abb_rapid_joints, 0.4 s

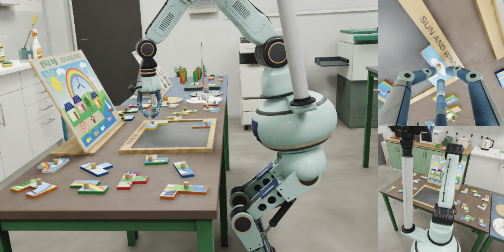R joints -15 24 105 -5 41 85, 442 119 56, -1 -2 -100, 40 -91 1, 23, tips 0 -19 146, 17 10 146, -17 9 146. Torso joints 195. Base. Camera 142 1630 402, 10 -96 -26, -99 -9 -6
MoveAbsJ [-14.9,24.4,105.1,-5.3,41.0,84.9], vmax, fine, tool0;
g_MoveTo 22.5;
Set_thumb [0.0,-19.1,146.0];
Set_index [17.0,9.6,146.3];
Set_middle [-16.8,9.4,146.5];
Set_torso [195.0];
Set_base [0.0,0.0,0.0];

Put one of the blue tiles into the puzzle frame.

MoveAbsJ [-5.8,25.6,101.5,-1.8,42.5,107.4], vmax, fine, tool0;
g_MoveTo 22.6;
Set_thumb [0.0,-18.9,146.0];
Set_index [17.1,9.7,146.3];
Set_middle [-16.9,9.4,146.4];
Set_base [-0.2,-0.1,0.0];
